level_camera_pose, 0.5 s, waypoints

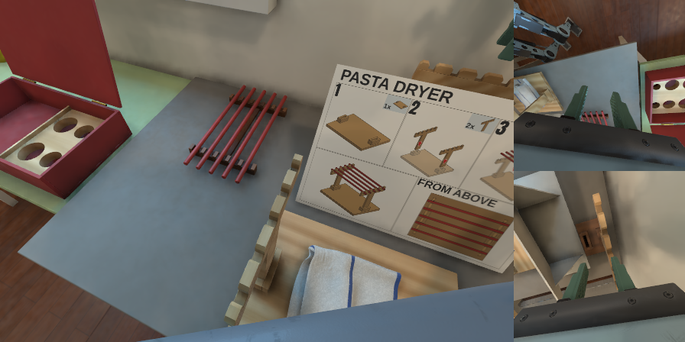R 438 209 433, 2 100 6, 43 -7 90, 40. L -391 225 151, 20 98 2, -63 12 77, 40. Base. Head -8 53. Camera 507, 0 80 60, 100 0 0
R610552358502600506543493590040 L402556288520598502437512577040 B500500500 E500500

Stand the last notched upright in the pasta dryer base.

R614553362503600507542492590040 L402556288521598503437511577040 E495495
